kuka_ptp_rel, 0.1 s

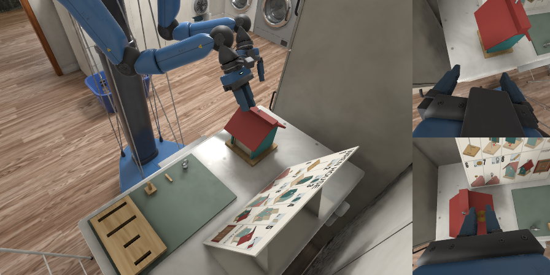R joints -40 19 95 -24 -85 -143, 567 81 1085, 61 -1 -79, -1 -100 1, 22. L joints 31 -14 121 34 -84 -55, 432 281 1021, 57 -30 -76, -47 -88 0, 94. Torso joints 833. Base. Camera 903 -462 1605, -47 49 -74, 71 71 2

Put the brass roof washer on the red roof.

R: PTP_REL {A1 -0.86, A2 2.02, A3 -3.97, A4 -0.40, A5 2.06, A6 1.05}
R: GRIP(0.0)
